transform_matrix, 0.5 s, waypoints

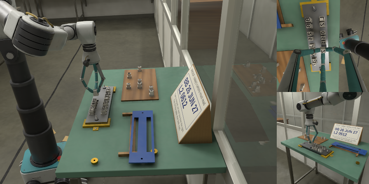R 375 -214 79, -1 -3 -100, -68 73 -2, 11, tips 0 -14 198, 14 7 199, -5 4 196. Base. Camera 382 -1311 680, 16 85 -50, 98 -21 -5
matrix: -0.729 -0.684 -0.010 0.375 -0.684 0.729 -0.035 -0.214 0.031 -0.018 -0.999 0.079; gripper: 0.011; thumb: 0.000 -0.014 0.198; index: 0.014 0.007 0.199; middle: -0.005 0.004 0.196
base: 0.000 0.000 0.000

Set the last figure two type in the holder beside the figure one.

matrix: -0.687 -0.726 -0.011 0.371 -0.725 0.687 -0.040 -0.216 0.037 -0.019 -0.999 0.059; gripper: 0.000; thumb: 0.000 -0.001 0.195; index: -0.002 -0.008 0.191; middle: 0.001 0.000 0.193
